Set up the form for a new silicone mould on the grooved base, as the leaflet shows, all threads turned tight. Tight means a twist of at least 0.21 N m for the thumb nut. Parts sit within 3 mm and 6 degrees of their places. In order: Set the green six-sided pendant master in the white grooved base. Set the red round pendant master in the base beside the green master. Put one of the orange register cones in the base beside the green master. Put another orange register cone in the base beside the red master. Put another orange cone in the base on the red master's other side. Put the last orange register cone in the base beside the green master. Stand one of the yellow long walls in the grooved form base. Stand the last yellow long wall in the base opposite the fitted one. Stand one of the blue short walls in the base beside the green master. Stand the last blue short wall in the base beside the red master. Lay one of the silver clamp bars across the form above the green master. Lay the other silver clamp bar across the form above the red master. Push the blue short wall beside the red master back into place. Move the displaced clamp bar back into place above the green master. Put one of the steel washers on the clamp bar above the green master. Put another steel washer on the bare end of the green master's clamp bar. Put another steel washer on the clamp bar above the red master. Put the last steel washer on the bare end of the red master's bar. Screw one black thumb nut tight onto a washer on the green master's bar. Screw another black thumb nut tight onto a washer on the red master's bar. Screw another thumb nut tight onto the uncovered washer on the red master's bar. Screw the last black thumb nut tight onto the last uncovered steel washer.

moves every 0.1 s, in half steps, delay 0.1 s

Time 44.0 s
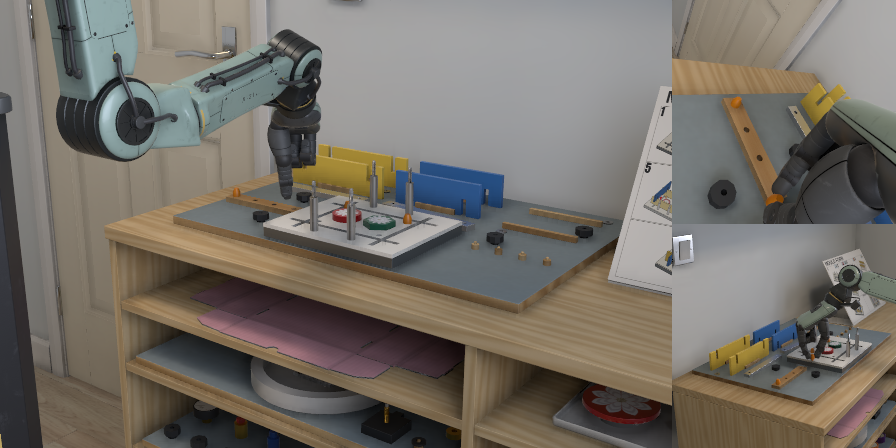C518 R485604629500600501490499599001t519541648i522568650m508554576r486552567e436555535

R547496437498446499500
R548500435498444499500
R541508444497452501500
R530514459496466501500
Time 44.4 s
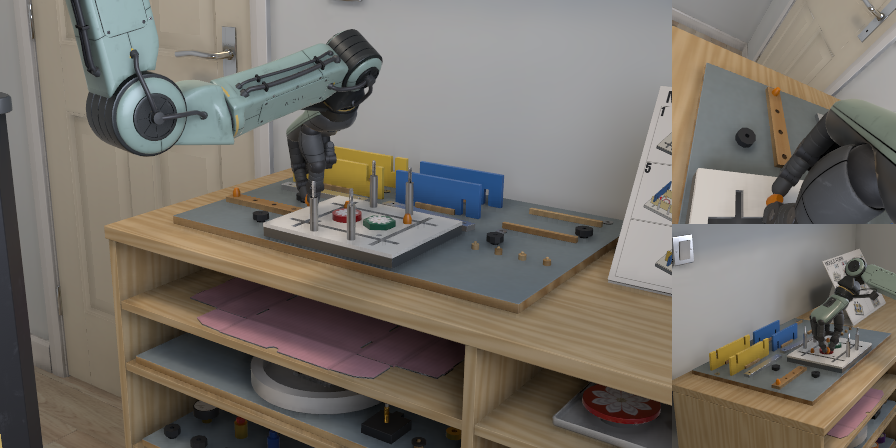C518 R494604616500600502452498588001t519541648i522568650m508554576r486552567e445554539

R515514480496482499500
R504512495496494499500
hold
R500502500
